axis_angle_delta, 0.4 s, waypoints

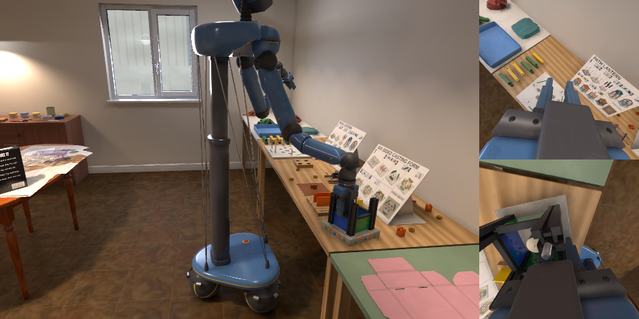R 300 -678 909, 0 0 -100, -97 -24 0, 26. L 481 448 1315, 66 38 -65, 50 -87 0, 26. Base. Camera -366 -1728 1523, 20 93 -31, 98 -21 1

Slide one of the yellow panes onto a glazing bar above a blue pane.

right position: 1.0 1.2 12.7; rotation: -0.01 0.00 1.00 8.7
left position: 0.0 0.0 0.0
base: 0.0 0.0 0.0
